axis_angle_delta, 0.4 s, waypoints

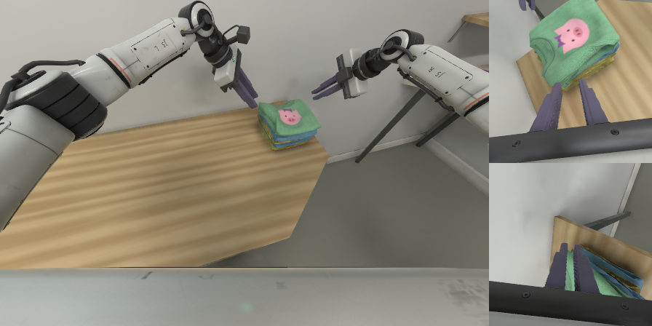R 722 -277 914, 53 34 -78, -75 -23 -61, 12. L 645 -30 941, 18 -52 -84, -97 7 -25, 31. Base. Head 0 54. Camera 143 0 1265, 59 0 -81, 0 -100 0

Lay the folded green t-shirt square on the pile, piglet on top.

right position: 0.0 0.0 0.0
left position: 0.1 -1.1 0.9; rotation: 0.44 -0.51 -0.74 22.1; gripper: 3.4
base: 0.0 0.0 0.0
head: 0.1 0.0
